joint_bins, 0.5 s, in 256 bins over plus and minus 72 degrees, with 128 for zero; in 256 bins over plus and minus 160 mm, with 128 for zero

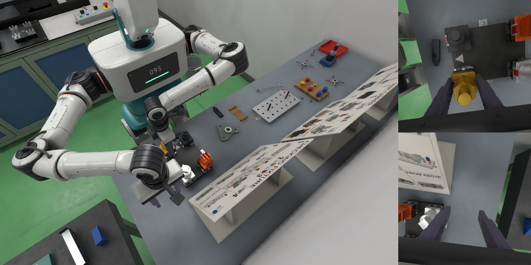R joints 99 37 -85 86 -84 101 -130, 510 -200 998, 0 0 -100, 0 -100 0, 66. L joints 107 -5 -102 102 -76 74 12, 301 -91 904, 0 0 -100, 100 -1 0, 51. Torso joints 332. Base. Camera 720 -208 1630, -46 31 -83, 59 80 -2

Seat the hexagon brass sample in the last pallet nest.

128 128 128 128 128 128 128 131 127 128 127 127 127 127 129 79 128 128 128 128
